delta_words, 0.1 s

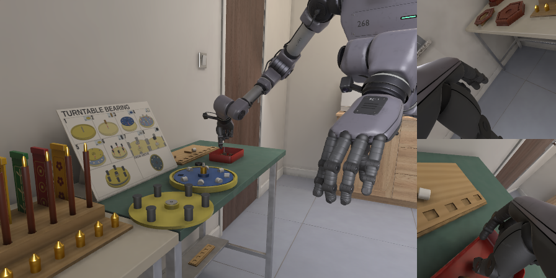R 61 305 1395, 0 100 0, 9 0 100, 15, tips 15 25 124, 22 68 125, 5 43 74, -11 40 66, -27 38 59. L 214 156 450, 0 100 0, 79 0 61, 96, tips 15 12 123, 26 -105 124, 5 -106 125, -16 -106 122, -40 -102 103. Base. Camera 360, 0 19 98, 100 -1 0

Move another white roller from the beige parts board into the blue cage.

R left 50 up 2 away 24 ccw 6 open 1t500500501i500499500m500500500r500500499l500500499 L right 0 B500500500
